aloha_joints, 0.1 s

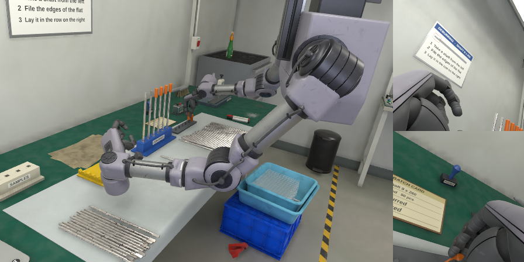R joints -1 53 68 34 -43 35, 414 -729 68, 0 -1 -100, 74 -67 0, 5, tips 15 36 124, 21 54 125, 5 57 126, -11 40 61, -27 38 55. L joints 27 -7 58 105 -72 -48, 550 -76 199, -20 -98 -9, -74 21 -64, 9, tips 15 -29 108, 22 -63 109, 5 -43 74, -11 -40 66, -27 -38 59. Torso joints 479. Base. Camera 258 923 646, 6 -93 -38, -99 -11 11
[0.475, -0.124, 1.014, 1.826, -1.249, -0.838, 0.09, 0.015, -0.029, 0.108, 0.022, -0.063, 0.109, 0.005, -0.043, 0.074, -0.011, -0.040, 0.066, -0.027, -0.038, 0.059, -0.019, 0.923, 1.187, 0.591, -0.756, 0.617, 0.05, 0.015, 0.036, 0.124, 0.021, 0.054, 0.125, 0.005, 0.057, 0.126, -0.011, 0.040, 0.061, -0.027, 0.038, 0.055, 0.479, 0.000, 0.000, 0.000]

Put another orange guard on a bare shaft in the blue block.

[0.476, -0.123, 1.013, 1.826, -1.249, -0.838, 0.09, 0.016, -0.029, 0.108, 0.023, -0.063, 0.109, 0.005, -0.043, 0.074, -0.012, -0.041, 0.065, -0.027, -0.038, 0.059, -0.051, 0.956, 1.318, 0.533, -0.826, 0.701, 0.00, 0.016, 0.048, 0.120, 0.021, 0.050, 0.123, 0.005, 0.050, 0.122, -0.011, 0.041, 0.058, -0.027, 0.038, 0.054, 0.479, 0.000, 0.000, 0.000]
